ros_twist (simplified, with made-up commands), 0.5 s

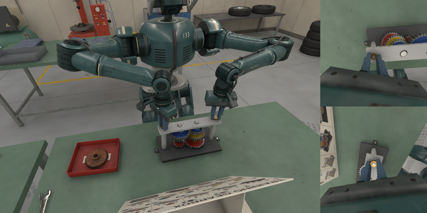R 404 -118 959, 0 0 -100, -90 -43 0, 16. L 407 113 959, -1 -1 -100, -31 -95 1, 16. Base. Camera 873 -216 1443, -77 14 -62, 21 98 -3

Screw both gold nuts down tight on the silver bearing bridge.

right_twist: {linear: {x: 0.000, y: 0.000, z: 0.000}, angular: {x: 0.00, y: 0.00, z: -0.51}}
right_gripper: {position: 0.027}
left_twist: {linear: {x: 0.000, y: -0.001, z: 0.000}, angular: {x: -0.01, y: -0.01, z: -0.52}}
left_gripper: {position: 0.027}
cmd_vel: {linear: {x: 0.000, y: 0.000}, angular: {z: 0.000}}
